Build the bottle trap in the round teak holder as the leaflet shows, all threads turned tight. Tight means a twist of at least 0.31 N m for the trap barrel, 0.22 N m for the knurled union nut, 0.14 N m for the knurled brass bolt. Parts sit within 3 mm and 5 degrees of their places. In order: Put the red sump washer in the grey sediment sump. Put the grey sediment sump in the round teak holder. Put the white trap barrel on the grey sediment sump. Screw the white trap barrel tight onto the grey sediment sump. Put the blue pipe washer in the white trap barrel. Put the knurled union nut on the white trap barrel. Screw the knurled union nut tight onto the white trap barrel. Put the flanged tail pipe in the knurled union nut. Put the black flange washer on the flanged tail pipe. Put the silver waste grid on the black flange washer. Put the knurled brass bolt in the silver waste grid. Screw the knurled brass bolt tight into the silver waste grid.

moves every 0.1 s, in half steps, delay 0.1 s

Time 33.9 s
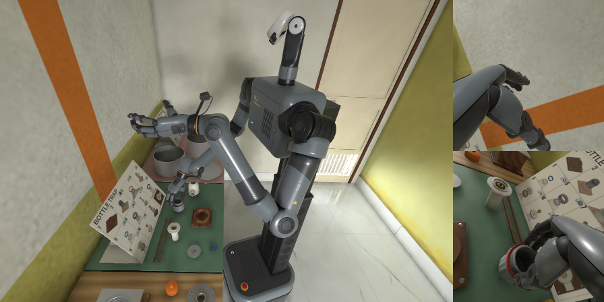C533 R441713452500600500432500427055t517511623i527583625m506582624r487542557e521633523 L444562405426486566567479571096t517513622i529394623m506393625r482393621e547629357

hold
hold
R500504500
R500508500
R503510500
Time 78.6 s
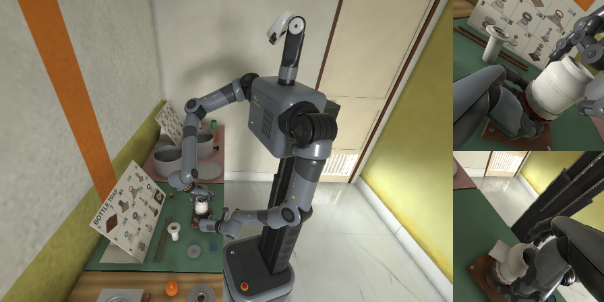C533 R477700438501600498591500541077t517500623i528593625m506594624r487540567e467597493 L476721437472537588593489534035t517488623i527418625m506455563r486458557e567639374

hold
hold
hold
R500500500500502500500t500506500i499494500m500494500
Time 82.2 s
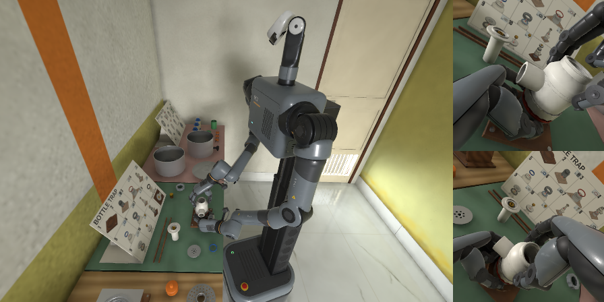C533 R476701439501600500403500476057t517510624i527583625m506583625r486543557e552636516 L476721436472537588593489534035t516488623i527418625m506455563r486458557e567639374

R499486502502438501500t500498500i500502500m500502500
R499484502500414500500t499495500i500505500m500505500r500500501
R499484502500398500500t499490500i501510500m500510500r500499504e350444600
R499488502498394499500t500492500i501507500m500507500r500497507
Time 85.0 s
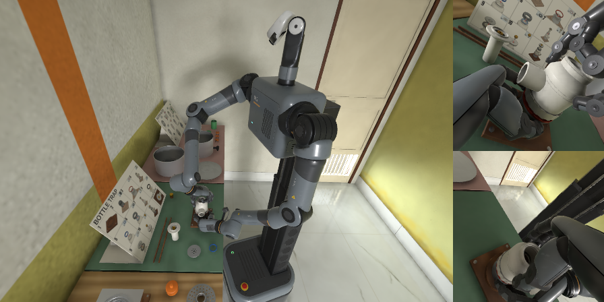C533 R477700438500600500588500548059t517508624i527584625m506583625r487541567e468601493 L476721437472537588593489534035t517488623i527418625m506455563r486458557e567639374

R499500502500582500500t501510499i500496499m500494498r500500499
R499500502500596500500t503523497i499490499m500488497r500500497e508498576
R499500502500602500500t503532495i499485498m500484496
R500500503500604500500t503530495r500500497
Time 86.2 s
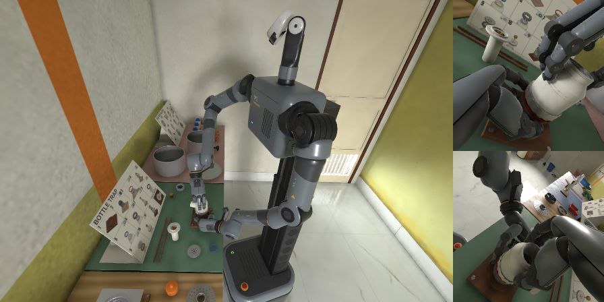C533 R476701438502600500510500400055t516510624i527581625m506581625r487541558e490608537 L476721437472537588593489534035t517488623i527418625m506455563r486458557e567639374

R504500498499594502500r500501499
R503500500500594503500
R500500500500588503500
R499502502502558501500
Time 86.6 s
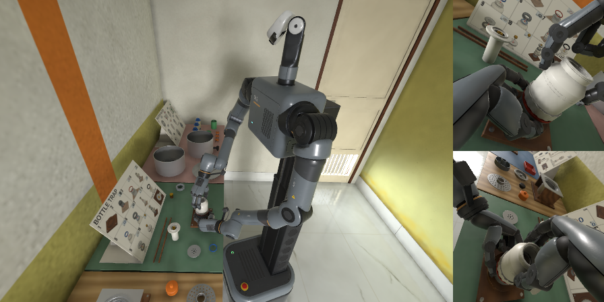C533 R476701439502600499446500416055t516510624i527581625m506581625r486542557e525627537 L476721437472537588593490534035t516488623i527418625m506455563r486458557e567639374

R502500501502524501500
Rt505533494
hold
Rt504528495i499486498m500485496
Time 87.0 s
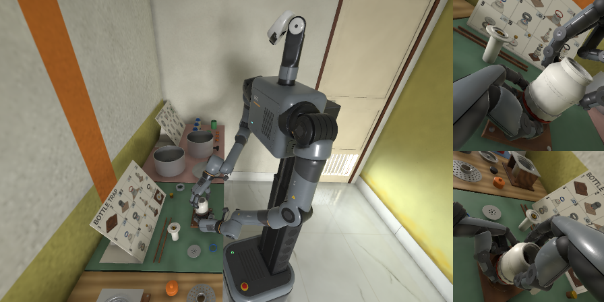C533 R476701439501600500425500433055t516510624i527581625m506581625r486542556e538632531 L476721437472537589593489534035t516488623i527418625m506455563r486458557e567639374

R501500498502496501500t501512499i499494500m500494499
R501500498502494501500t499500500i500501500m500501500
R502500501500494500500t499499500i500501500
R502500501500492500500t499499500i500501500m500502500
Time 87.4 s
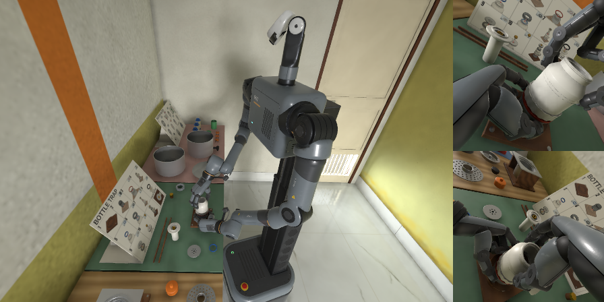C533 R476701439500600500427500432057t517509624i527583625m506582625r486542556e537632531 L476721436472537588593490534035t517488623i527418625m506455563r486458557e567639374

R501496498500472500500t500498500i500501500m500502500
R501488498500444500500t500496500i500504500m500504500r500500501
R498484499500420500500t500492500i501510500m500510500r500499505
R497484500501406498500t501493500i501508500
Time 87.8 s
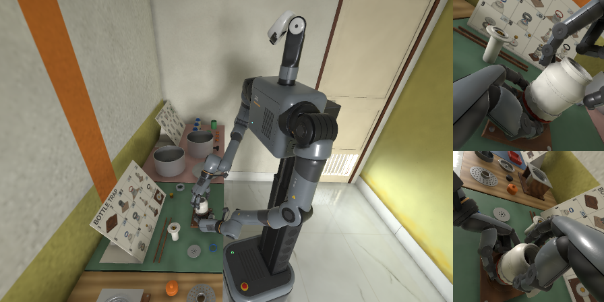C533 R476700439500600500444500417062t516507624i527585625m506585625r486543557e527628536 L476721436471537588593490535035t517488623i527418625m506455563r486458557e567639374

R496488505501406498500m500506500r500499505
R496494505501414498500t501499500m500501500r500499505
R496498502501416498500r500499505e367408451
R496498502501418498500
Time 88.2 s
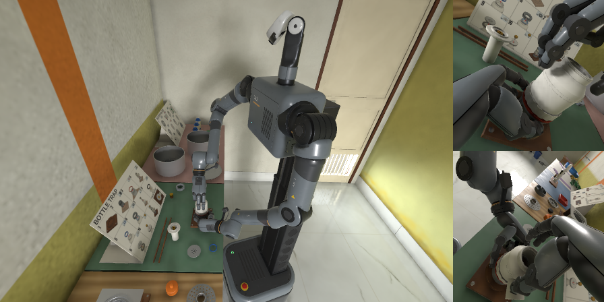C533 R476698438499600501509501400077t517500624i528593625m506594625r487541563e492608538 L476721437472537588593489535035t517488623i527418625m506455563r486458557e567639374

R496496502500416497500e424458431
R498496499500410497500
R501496496500398497500
R501496496502396497500
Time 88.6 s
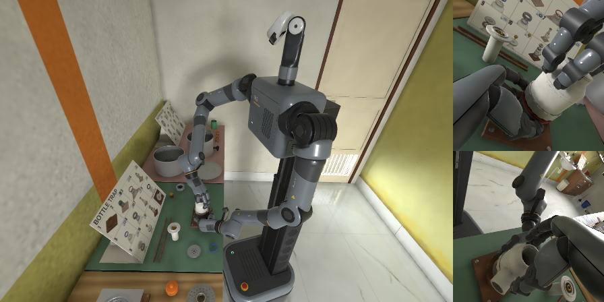C533 R476698439499600500567501426077t517500624i528593625m506593625r487540566e475598525 L476721437472537588593489534035t517488623i527418625m506455563r486458557e567639374

R501498496502396497500
R501504496501396498500e479506404
R501510496501394498500
R500514497503402500500
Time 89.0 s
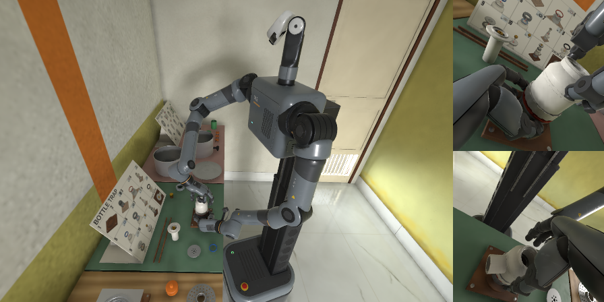C533 R476698438500600499600500494077t517500624i528593625m506593625r487540566e470600507 L476721437472537588593489534035t517488623i527418625m506455563r486458557e567639374

R501516498502412501500e499504424
R501512498502442501500
R500504497500476500500
hold
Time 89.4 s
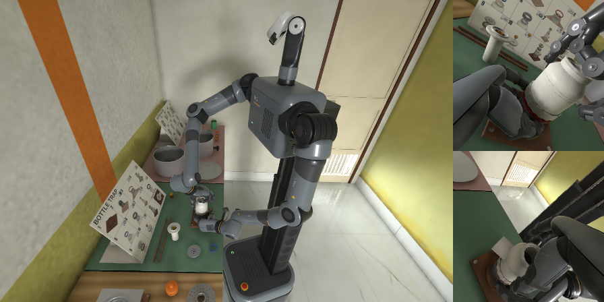C533 R477701438500600500585500552077t517500624i528593625m506593625r487540566e469601492 L476721437472537588593489534035t517488623i527418625m506455563r486458557e567639374

hold
R500500500502504501500i500499500m500499500
R501500498502506501500t500506500i499494500m500493500
R501500498500506500500t500511500i499489500m500489500
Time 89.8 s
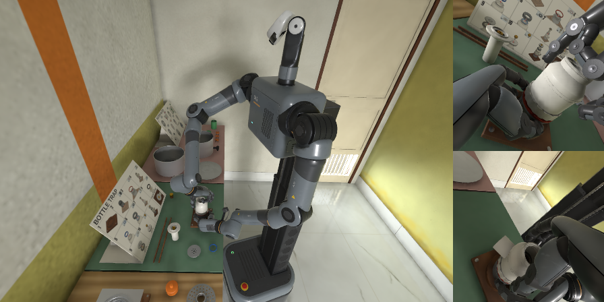C533 R476701438500600500585500553076t517500624i528593625m506593625r487540566e469601491 L476721437472537588593489534035t517488623i527418625m506455563r486458557e567639374

R500500500500512500500t500511500i499489500m500488500
R500500503500536500500t500510500i499489500m500489500
R500500503500562500500t500498500i500502500m500498500
R499500502499586502500t501510500i500496500m500496499r500500499e504500568
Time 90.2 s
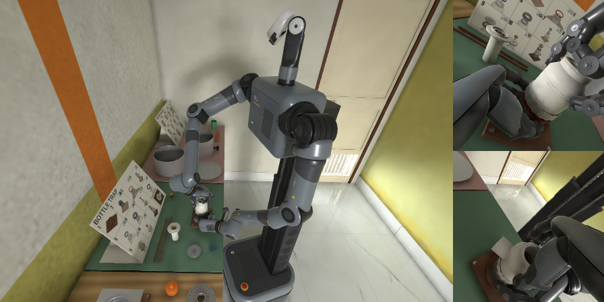C533 R477701438500600500591500541057t516509624i527583625m506582625r487540566e469602494 L476721436472537588593489534035t517488623i527418625m506455563r486458557e567639374

R499500502499600502500t502523497i499491499m500491497r500500497
R500500503498608499500t503533494i499484498m500485496
R500500503498610499500r500500497e522494594
R503500502499608502500t504532494i499482498m500482496r500500497
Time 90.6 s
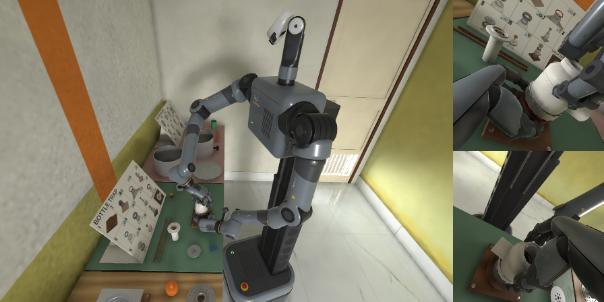C533 R476701438500600500596500472055t516511624i527583625m506582625r487540564e472602511 L476721437472537589593489534035t517488623i527418625m506455563r486458557e567639374

R502500501499606502500
R503500502497598500500r500500497e546508579
R503502502497588500500t505532493m500483496e567530575
R504500501497586500500r500501497
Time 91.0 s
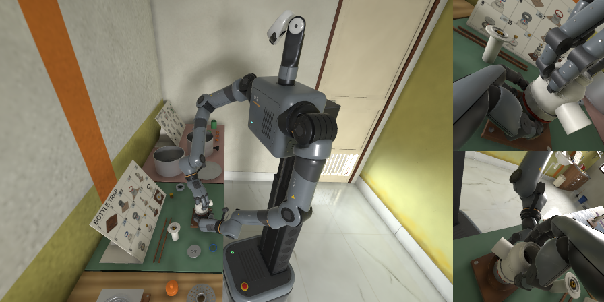C533 R476701438500600501549501413054t515511624i527582625m506581625r487540561e479601528 L476721437472537589593489534035t516488623i527418625m506455563r486458557e566639374

R506500499497584500500
R505500496499584502500
R505500496499592502500r500501498
R502500497499602502500
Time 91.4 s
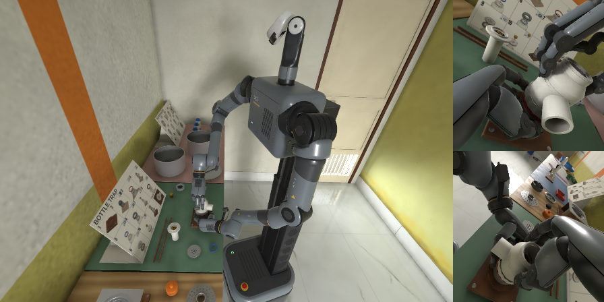C533 R476701438501600500487500401054t516511623i527582625m506581625r487541558e502616539 L476721437472537588593490534035t516488623i527418625m506455563r486458557e567639374

R501500498500608503500
R501500498500610503500t506531494i499484497m500484496r500501500
R501500498500602503500
R500500500502592501500e606520392
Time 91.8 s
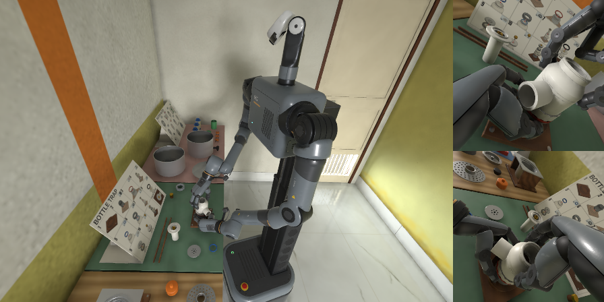C533 R476702439501600499421500438054t516511623i527582625m506581625r486542556e543633527 L476721436472537588593490534035t516488623i527418625m506455563r486458557e567639374

R498500499502560501500t504530495i499484498m500485497
Re514502475
R500498500502506501500
hold
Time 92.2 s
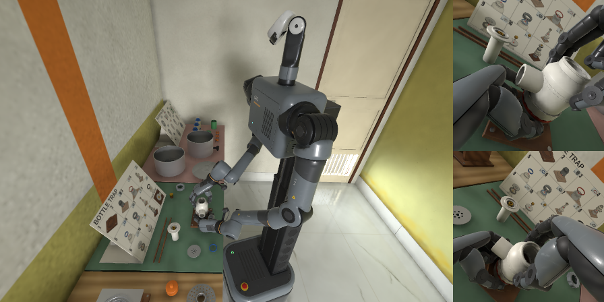C533 R476702439500600500402500479055t518510624i527582625m506580625r486543557e556636512 L476721436472537589593489534035t517488623i527418625m506455563r486458557e567639374

Rt503530495
Rt502526496i499487498m500488497
R501498498500496500500t501511499i500494500m500495499
R501498498500494500500t500499500i500501500m500501500
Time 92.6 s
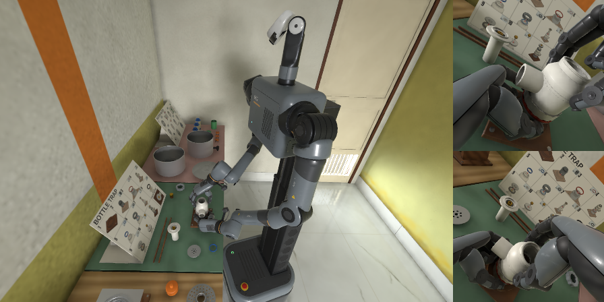C533 R476702439500600500402500480055t517510624i527582625m506581625r486543557e557636512 L476721436472537589593489534035t517488623i527418625m506455563r486458557e567639374

R500500500500494500500i500501500
R500498500500492500500t500498500i500501500m500501500
R501492498500472500500t500498500i500502500m500502500
R500486500500446500500t500496500i500504500m500504500e446490569
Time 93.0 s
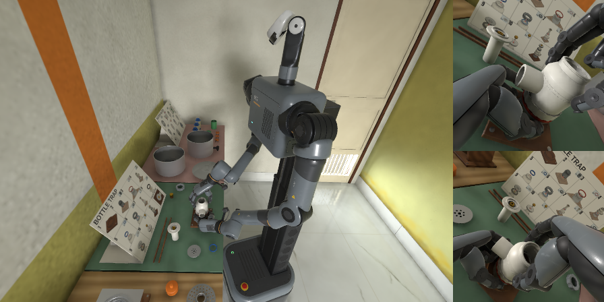C533 R476702439500600501403500475059t517508624i527584625m506583625r486543557e556636513 L476721436471537588593489535035t517488623i527418625m506455563r486458557e567639374

R499484502498424499500t500492500i501509500m500510500r500498504e407478598
R499484502498408499500m500510500r500497506e368462606
R500488500500398500500i500504500m500506500r500498507
R499496502501398498500r500499506
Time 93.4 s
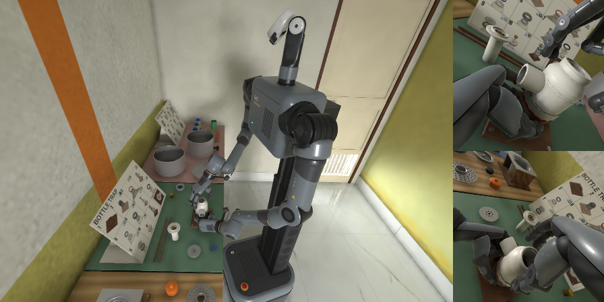C533 R476698438499600500429499429074t517501624i528592625m506592625r487541560e537631531 L476721437471537588593489535035t517488623i527418625m506455563r486458557e567639374

R498500503500400497500
R498498503500406497500
R495498506500410497500t500501500r500500501
R495500506501414498500e368410449
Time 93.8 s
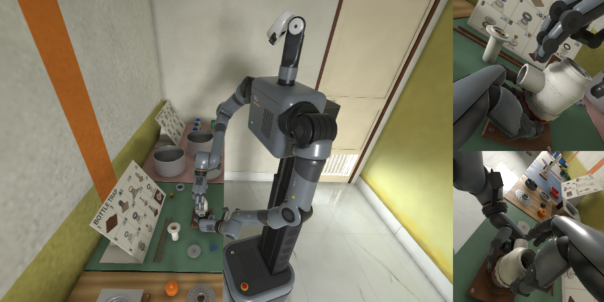C533 R476697438499600500497500400077t517500624i528593625m506594625r487540566e499613540 L476721437472537588593489534035t517488623i527418625m506455563r486458557e567639374

R492500504501414498500e403440435
R498498499501406498500e432470427
R501498496501398498500
R501504496501396498500
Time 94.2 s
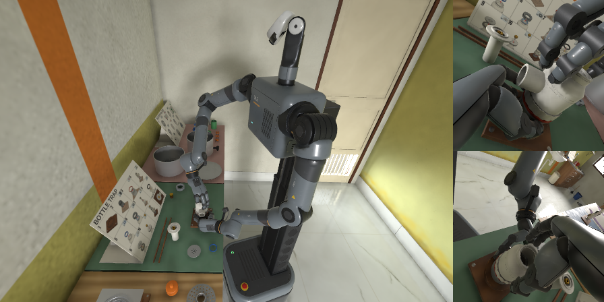C533 R476698438498600499559500419076t517500624i528593625m506594625r487540566e478600528 L476721437472537588593489534035t517488623i527418625m506455563r486458557e567639374

R500512497502398497500
R501516498501406498500
R501514498501424498500e485508424
R501508498503458500500
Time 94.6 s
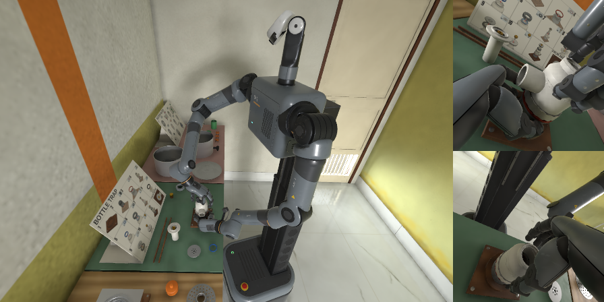C533 R476700438500600498598500480076t517500624i528593625m506594625r487540566e472603510 L476721437472537588593489534035t517488623i527418625m506455563r486458557e567639374

hold
R499500502500498500500
hold
R500500500
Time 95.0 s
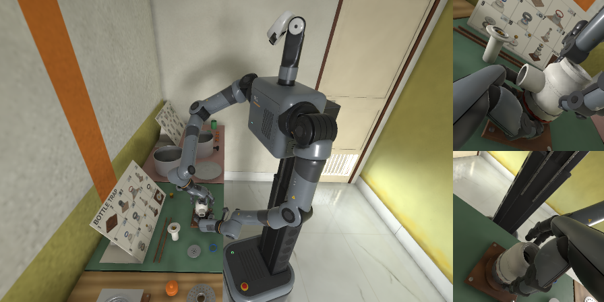C533 R476701438500600499600500499076t517500624i528593625m506594625r487540566e470603504 L476721437472537588593489535035t517488623i527418625m506455563r486458557e567639374

Rt499504500i500497500m500496500
R501500498500504500500t499510500i499491500m500491500
R500500500500506500500t500512500i499489500m500488500
R500500500500506500500t500512500i499489500m500488500
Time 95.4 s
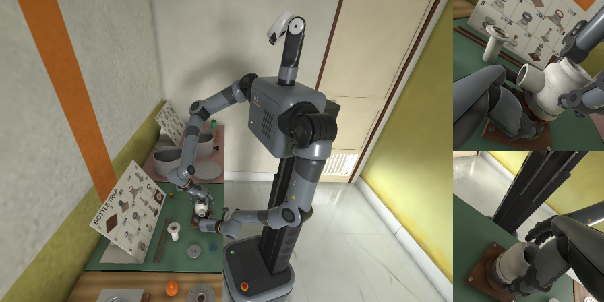C533 R476701438500600499600500498069t517504624i527589625m506590625r487540566e471603505 L476721437472537588593489534035t517488623i527418625m506455563r486458557e567639374

R500500500500514500500t500501500i500501500m500500499
R500500500500538500500t501513500i500496500m500497499r500500498
R499500502500562500500t502525497i499490499m500492498r500500497
R500500503500582500500t503530495i499485499m500487498
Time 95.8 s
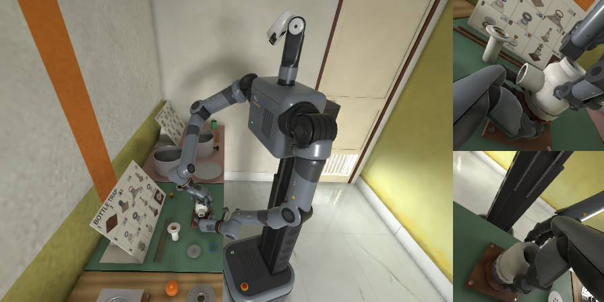C533 R476701437500600499599500483058t516510624i527585625m506583624r487540566e471603508 L476721437472537589593489534035t517488623i527418625m506455563r486458557e567639374

R502500504500594500500r500500497e525490581
R502502504500600500500t505531493i498481497m500484496r500500497
R500502503499596502500
R502502501499590502500r500500497
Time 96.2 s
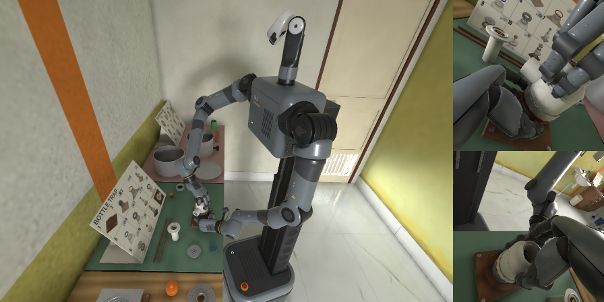C533 R476701438499600500568500426054t515513624i527584625m506582624r487540562e476602523 L476721437472537588593489534035t516488623i527418625m506455563r486458557e567639374

R504500501498582499500
R506500499498580499500e603566559
R506500499499584502500t505532493i499482498m500486497r500501498
R506500499499590502500
